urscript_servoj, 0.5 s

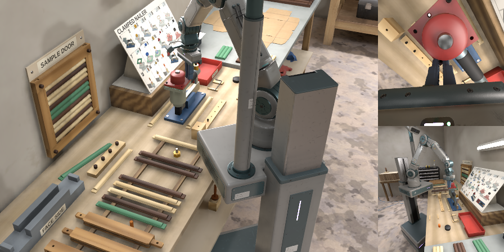R joints -38 27 -25 113 17 43 -102, 496 140 191, 0 1 -100, 97 25 0, 6. Torso joints 532. Base. Camera -1114 655 1179, 77 -24 -59, -31 -95 -1
servoj([-0.6643, 0.4752, -0.4384, 1.9742, 0.2965, 0.7507, -1.7752])
rq_move(240)
set_torso([0.532])
set_base([0.000, 0.000, 0.0000])

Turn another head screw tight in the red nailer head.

servoj([-0.8364, 0.5174, -0.6536, 1.9830, 0.4409, 0.7842, -1.0021])
rq_move(217)
set_base([0.000, 0.000, -0.0006])
